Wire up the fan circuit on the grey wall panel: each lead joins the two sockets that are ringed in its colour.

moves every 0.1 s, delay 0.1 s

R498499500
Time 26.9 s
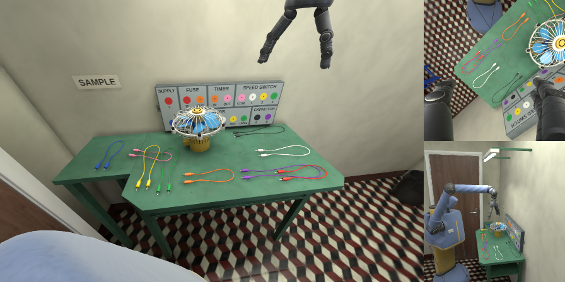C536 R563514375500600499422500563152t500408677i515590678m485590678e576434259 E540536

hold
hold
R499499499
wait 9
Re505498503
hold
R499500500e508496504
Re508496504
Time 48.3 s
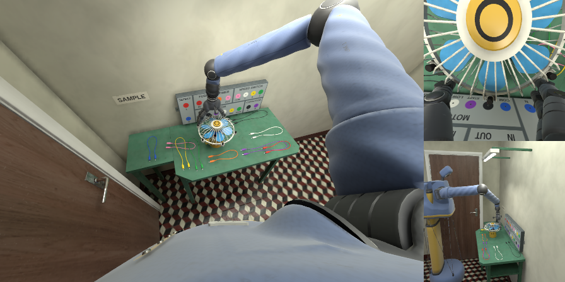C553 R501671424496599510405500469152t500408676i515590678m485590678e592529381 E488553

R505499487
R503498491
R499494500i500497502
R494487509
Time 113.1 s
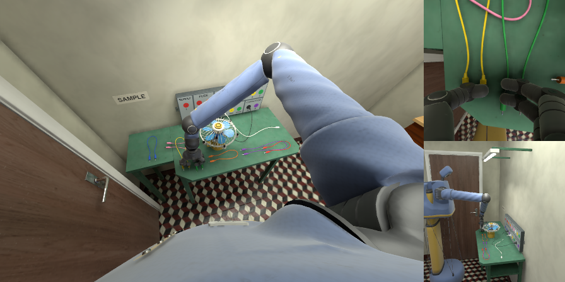C553 R470708356489599502595510530021t500478658i515521660m485521660e563559386 E488553

R502500488
R502499491
R504493494499500498500
R507488495498500496500
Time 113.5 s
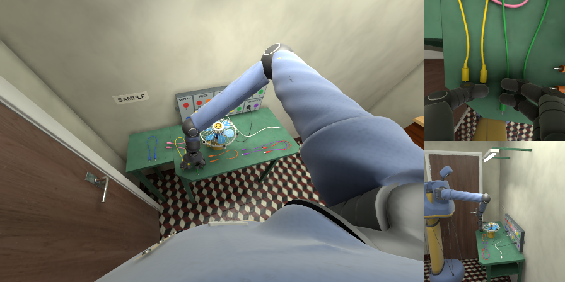C553 R471707352489599502595510530021t500478658i515521660m485521660e563560386 E488553

R510488494497499494500
R512493492496499492500
R511496494497500493500
R507497496498500495500
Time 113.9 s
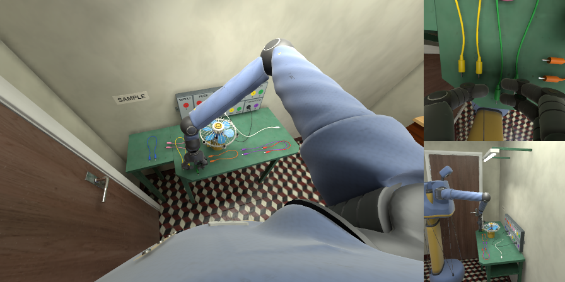C553 R476704350497600498595504530021t500478658i515521660m485521660e560555386 E488553

R503498497
hold
hold
hold
R497505498501501495500e479500500
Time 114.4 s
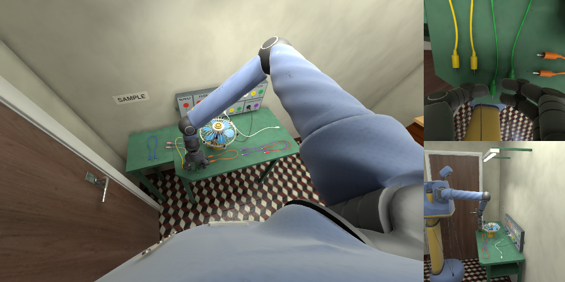C553 R478703349501600496595500530021t500478658i515521660m485521660e559555386 E488553

R496510497502501491500e462504499
R495513496502500492500e469513498
R496513497502500495500e487521498
R496509498501500500500e505521499
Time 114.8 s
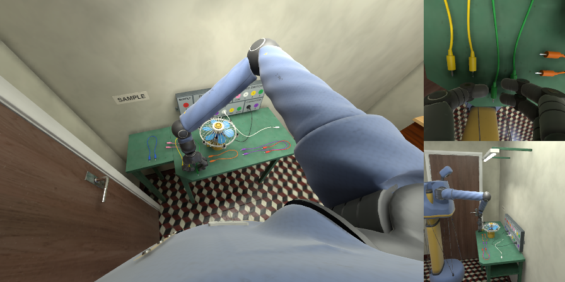C553 R478708348511599498595490530021t500478658i515521660m485521660e548559386 E488553

R493505497499500504500e514519499
R491502496499500505500e516513500
R489501496499500506500i500500501
R490502496499500505500
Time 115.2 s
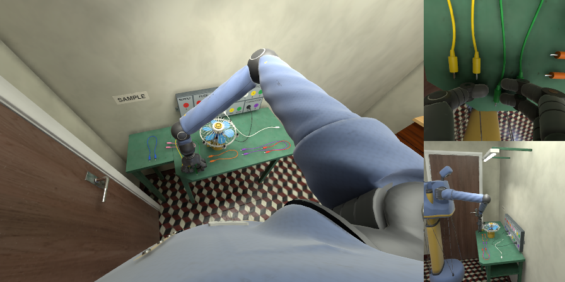C553 R474710347506600497595495529021t500478658i515521659m485521660e551564386 E488553

R492503497498500504500
R496502498499500503500
hold
hold
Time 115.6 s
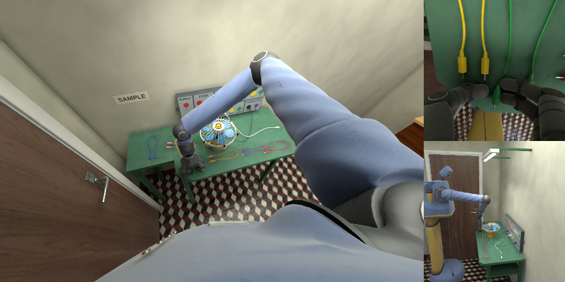C553 R472711347502600496596499529020t500478658i515520659m485521660e554566386 E488553

Ri500501502
hold
Rt500504501i500496501m500495500
hold
